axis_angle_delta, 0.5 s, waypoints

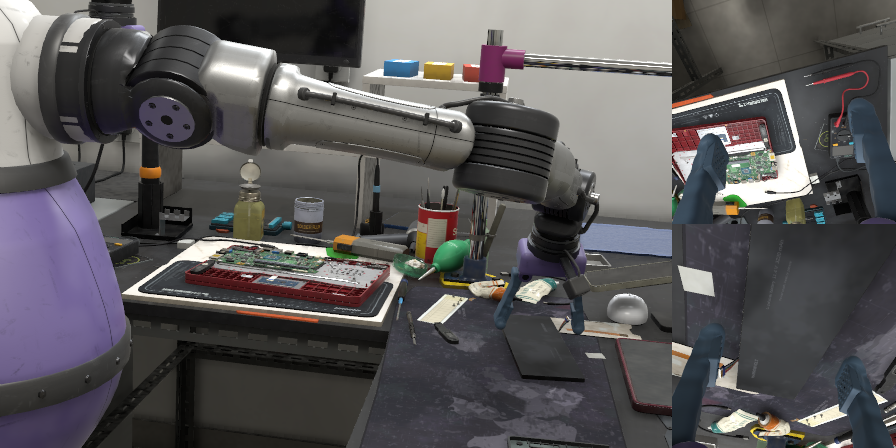R 461 -651 791, 32 5 -95, -15 99 0, 93. L 445 -18 1041, 0 0 -100, 0 100 0, 100. Camera -912 -590 1220, 96 17 -22, 18 -98 6

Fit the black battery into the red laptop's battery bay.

right position: 0.0 0.0 -2.5; rotation: -0.91 0.27 0.33 0.6
left position: 0.0 0.1 0.0
